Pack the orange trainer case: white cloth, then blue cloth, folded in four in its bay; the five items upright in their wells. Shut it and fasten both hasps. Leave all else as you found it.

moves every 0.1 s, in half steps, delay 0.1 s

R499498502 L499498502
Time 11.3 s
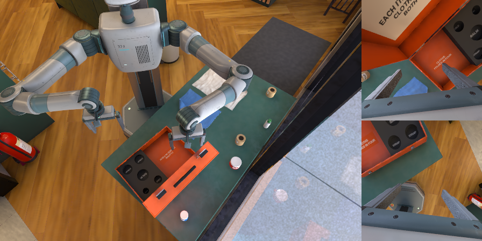C561 R409745376500600500401500487128e326689385 L506748354500600500401500487128e566692413

R499496502 L499496502
R499490502e502494499 L499490502e497494497
R499480502e502484499 L499480502e497484497
R499470502e502474499 L499470502e497472497
R499460504e502464499 L499460504e497462497
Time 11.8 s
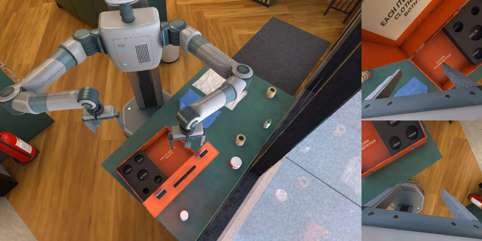C561 R409743376500600500401500487128e326688385 L506746353500600500401500487128e566691413

R499450502e502454499 L499448504e497452497
R499440502e502442499 L499438502e497442497
R499430502e502436499 L501430502e497436497
R501422502e502430499 L501422502e497432497
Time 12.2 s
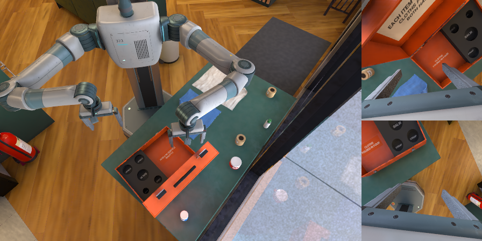C561 R409735376500600500401500487128e326681385 L506738354500600500401500487128e566684413

R501422502e502432499 L501424502e497434497
R501430502e502436499 L499430502e497438497
R499436502e502442499 L499436502e497440497
R499440502e501442498 L499438502e497442497
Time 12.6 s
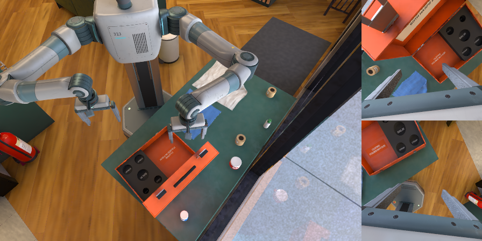C561 R409723376500600500401500487128e326670385 L506727354500600500401500487128e566673413

R499436502e502440499 L499434502e497440497
R499434504e502440499 L499434502e497440497
R499432504e502440499 L499434502e497438497
R499438504e501442498 L499438502e497440497
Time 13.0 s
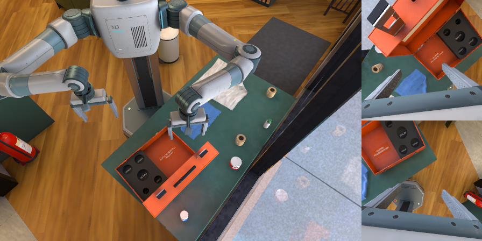C561 R409713376500600500401500487128e326660385 L506716354500600500401500487128e566663413

R499438502e501440498 L499438502e497440497
R499440502e502440499 L499438502e497440497
R499438502e502440499 L499438504e497440497
R499434502e502438499 L499434504e497438497
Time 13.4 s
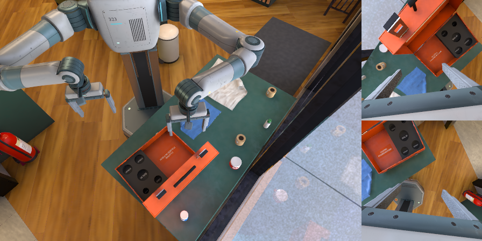C561 R409702376500600500401500487128e326648385 L506706353500600500401500487128e566651413

R499434502e502440499 L499434504e497440497
R499434502e502440499 L499434502e497440497
R499434502e502440499 L499434502e497440497
R499436502e502440499 L499436502e497440497
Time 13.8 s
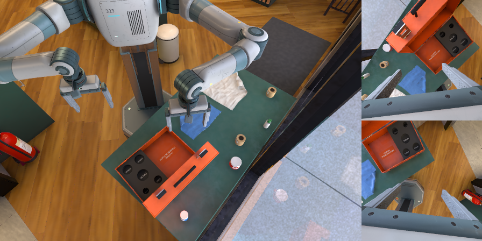C561 R409693376500600500401500487128e326640385 L506697354500600500401500487128e566643413

R499436502e502440499 L499436502e497440497
R501438504e502440499 L499438502e497440497
R501438504e502442499 L499438502e497440497
R501440504e502444499 L499440504e497444497
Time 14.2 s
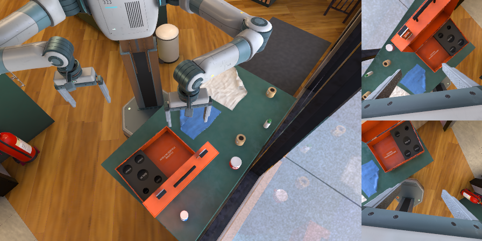C561 R409682376500600500401500487128e326628385 L506686353500600500401500487128e566631413

R499442502e502446499 L499442504e497446497
R499444502e501446498 L499444504e497446497
R499450502e501448498 L501448502e497448497
R499458502e501456498 L501456502e496456499
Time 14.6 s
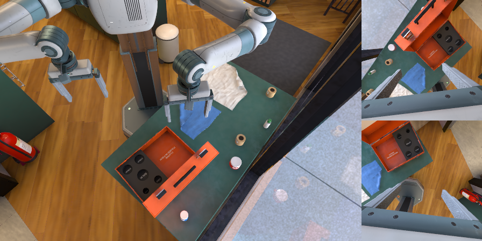C561 R409674376500600500401500487128e326619385 L506677354500600500401500487128e566622413

R499468504e501468498 L499468502e496466499
R499480504 L499480502
hold
hold
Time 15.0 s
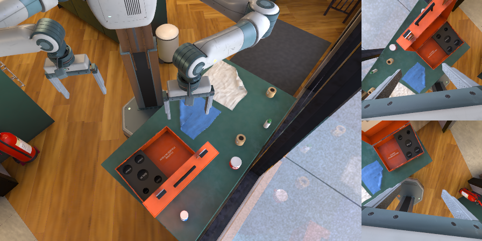C561 R409670376500600500401500487128e326615385 L506673353500600500401500487128e566617413

hold
hold
B499502506
B497505517
B494509530
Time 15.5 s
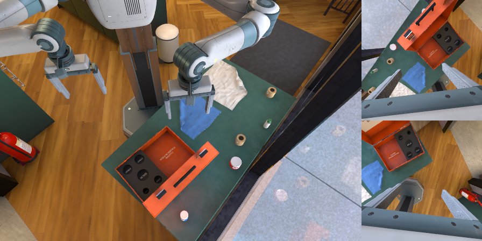C561 R411670376500600500401500485128e329614384 L509673355500600500401500485128e568617416

B492513541
B489516552
B487519562
B485521570
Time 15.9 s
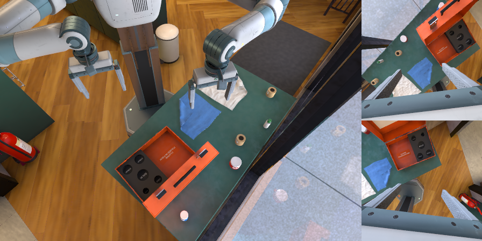C561 R432670378500600500404500474128e345614377 L531673369500600500404500473128e580617432

L498496506 B485522575
B484523579
B483524581
B483524581
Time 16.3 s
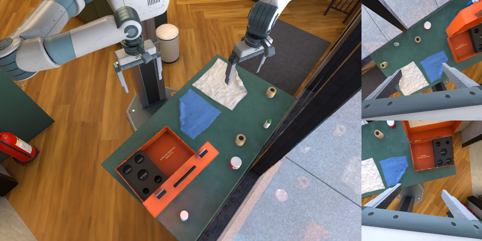C561 R472670390500600500413500451128e392614368 L570673406500600500413500450128e604617484

B483523579
B484522576
B486520570
B488518561
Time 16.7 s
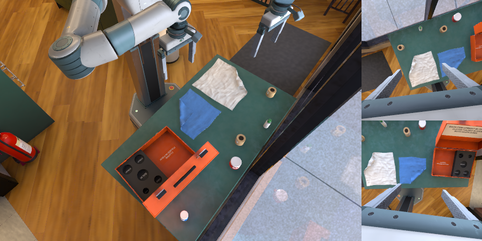C561 R501670408500600500424500435128e421614369 L594673442500600500424500435128e611617519

B490515551
B492512541
B494509529
B497505517
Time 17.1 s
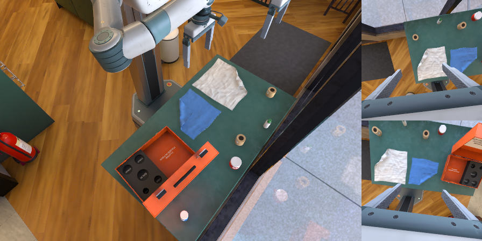C561 R519670423500600500434500425128e448614373 L606673470500600500434500425128e612617551

hold
hold
hold
hold
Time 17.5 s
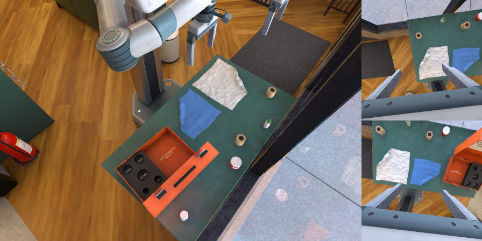C561 R521670424500600500435500424128e453614375 L607673473500600500436500423128e612617557

hold
hold
hold
hold
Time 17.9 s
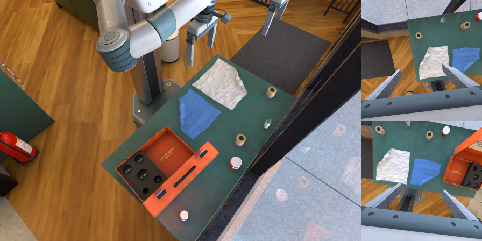C561 R521670424500600500435500424128e453614375 L607673473500600500436500423128e612617557

hold
R497502503500504500460 L495500505500504500460
R497506510500510500460 L491504512500510500460
R498516522502520501460 L486512523498520499460
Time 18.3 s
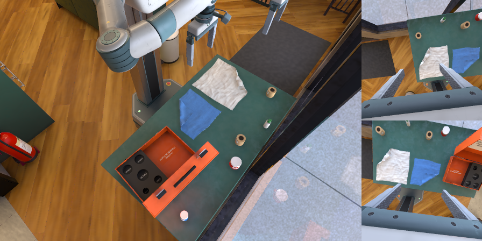C561 R521670424500600500435500424114e453614375 L607673473500600500435500424096e612617557

R501526534501530502460 L480522534498530499462
R503536542501540502462 L475532545499540498500
R504544547501546502500 L471542552499546498500
R505550551504550501500 L470550558499550498500
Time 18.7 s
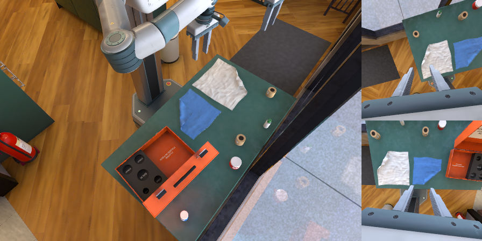C561 R521674429499600501423500436050e456616375 L604677478501600499423500436050e613619562

R504558555504550501500 L469558562498550499500
R505564557504550501500 L466562563498550499500
R505568557504550501500 L466570565496550499500
R507574558504550501500 L465574567496552499500
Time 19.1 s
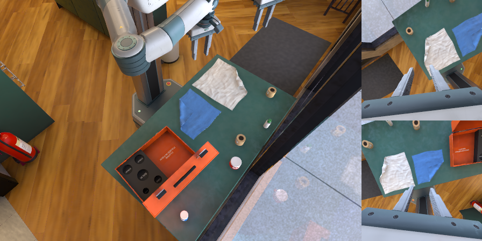C561 R522684437498600503408500460050e461621377 L600686487501600498409500459050e613625571

R505578557504550501500e535554516 L463580567496552499500
R505586557502550501500e537560518 L461586568498550499500
R503592557502550499500e530566519 L459590566498550499500
R502600554502550499500e526574519 L457596567496550501500
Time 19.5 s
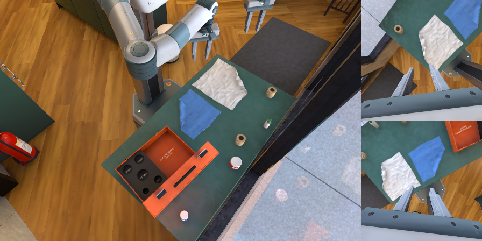C561 R524699447499600505401499490050e469632380 L593701499501600496401501490050e611633585

R500604552504552499500 L456600565496550501500
R499610549504552499500 L451604566496550501500e482540559
R500616548502550499500 L450608563496550501500
R498622545502550499500 L446612560496550501500
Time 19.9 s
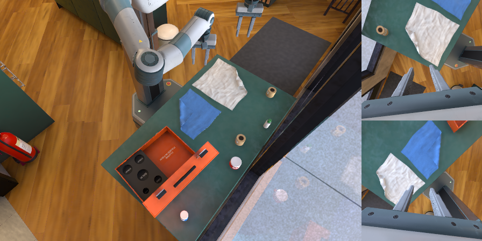C561 R524714455500600507401499515050e471642383 L588716508499600493401500514050e609638593

R497626541502550499500 L443616557498552501500
R494628536503550497500 L442620553498552501500
R494628531503550497500 L446620548498550501500
R494620523503548497500 L452614541498548501500
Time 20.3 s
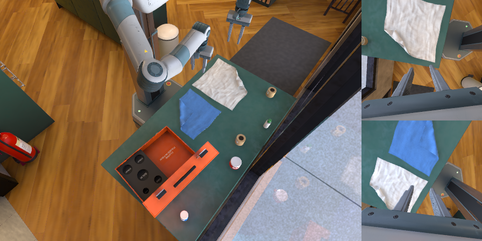C561 R524737461503600508410499544050e471663389 L578737518496600492411500545050e605648602

R493606519503544497500 L459602530498544501500
R495578511503534497500 L472576519498534501500e493528496
R497552505501524496500 L483552510498524499500
R498528501 L491526504
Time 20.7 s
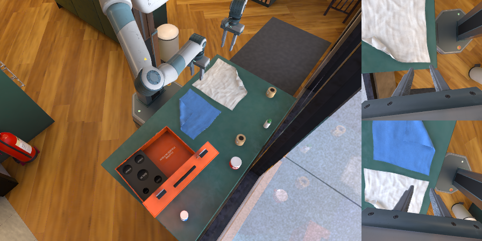C561 R524750464506599508421499561050e467673393 L573751522494599492421500561050e603653602

R498512499 L496512501
R498504499500502500500 L498502501500502500500
hold
hold
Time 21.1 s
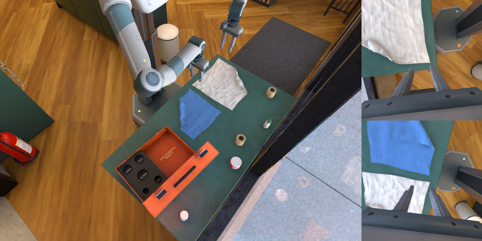C561 R524753464507599508423500564050e465676394 L573753522494599492424500564050e603654602

L498498499
hold
R496496501
L494496498
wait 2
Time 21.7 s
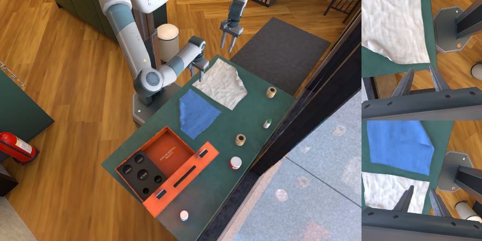C561 R524753464507599508423500564050e466676394 L573753522493599492424500564050e603654602

R496498499
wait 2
R499508502 L495508497
R502520507 L491520494
R509544513e512518518 L487544488
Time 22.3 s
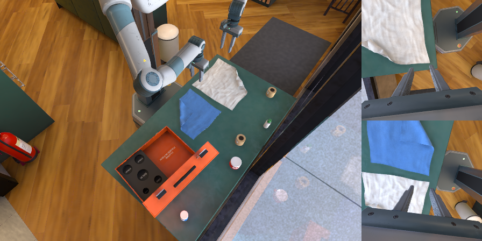C561 R524753464507599508423500564050e465676394 L573753522493599492424500564050e603655601

R514564518 L482564481
R518578519 L479578478500498500500
R516580519 L479578478
R513570514501498498500 L484570483
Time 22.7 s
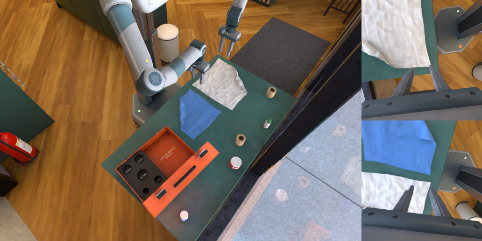C561 R526762466506599508423500564050e467680397 L571762520493599492424500564050e602660597

R508558510 L487558488
R502550507 L491550494
R501546504 L493546496
R499542502 L497540497
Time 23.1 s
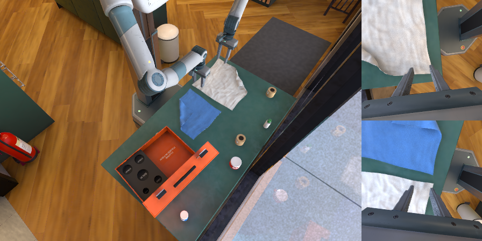C561 R528772468506599508423500564050e468685402 L569772517493599492423500564050e600667593

R500534500 L496534499
R500522500 L496522499
R498516501500500500490 L496518501500500500490
R498516501500500500490 L498518501500500500490
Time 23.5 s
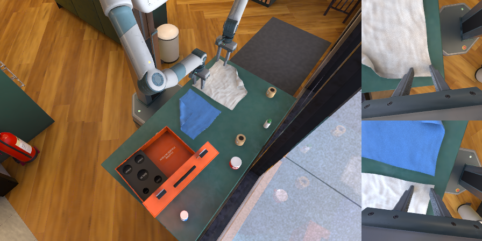C561 R528777469507599508423500563050e468687404 L568777517494600492423500564050e599669591

R498516499500500500490 L499518502500500500490
R498516499500500500490 L499518502498500499490
R496516499500500500490 L499518502498500499490
R496516499500500500490 L499518502498500499490
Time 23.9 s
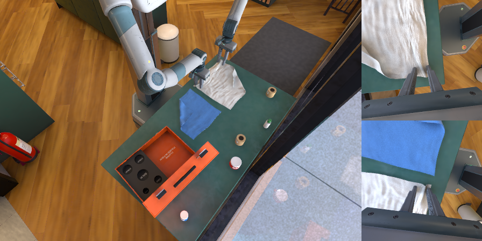C561 R528777469507599508423500563031e468687404 L568777517494600493423500564031e599669591

R496516499500500500490 L499518502499500502490
R496516499500500500490 L499518502499500502490
R496516499500500500491 L501518502500500500492
R496516499500502500493 L499518502500500500493
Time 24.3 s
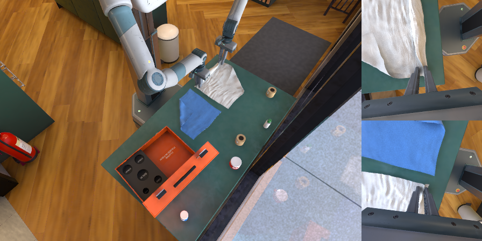C561 R528777469507599508423500563013e468687404 L568777517493599492423500564014e599669591

R496516499500502500494 L499518504500498500495
L499518504500498500495
hold
hold
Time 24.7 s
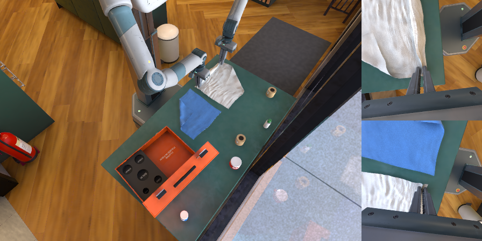C561 R528777469507599508423500564006e468687404 L568777516494600492423500564009e599670591

R497516497502500501490
L499518504499500502500
hold
R497516497500500500500
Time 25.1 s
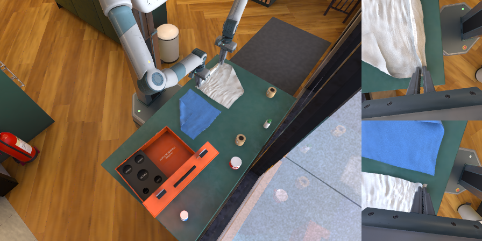C561 R528777469507599508423500564002e468687404 L568777516494600492423500564009e599670591

hold
hold
R502506494 L502506501
R505492491 L507492498
R515464483 L516466488e514474495
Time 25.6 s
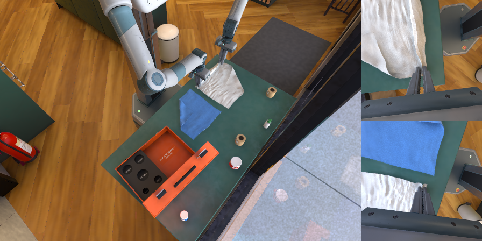C561 R528777469507599508423500564002e468687404 L568777516493599492423500564008e600669591

R525432478 L526434480
R533400471 L531400471
R534384468 L534380466
R539378463e532424465 L540374459500502500500
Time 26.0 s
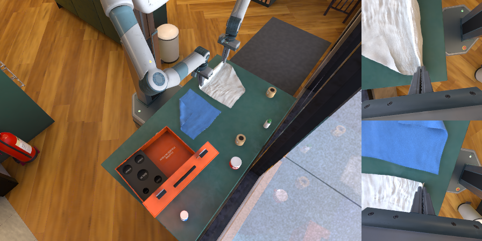C561 R533767465507599508423500564002e470680399 L573767513493599492423500564003e603662591

R544376458e534420466 L547376455
R552380452e535418470 L553380450
R560386448 L558386445
R565392443500502500500 L564392441
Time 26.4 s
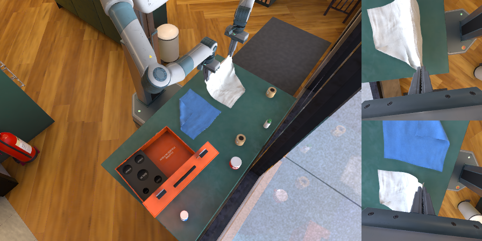C561 R539750459507599508423500564002e474670395 L579750507493599492423500564003e606654589

R570400440 L570398434
R575406435 L575406431
R579410430 L578412426501502498500e517452445
R582414427500502500500 L580416424e515454438
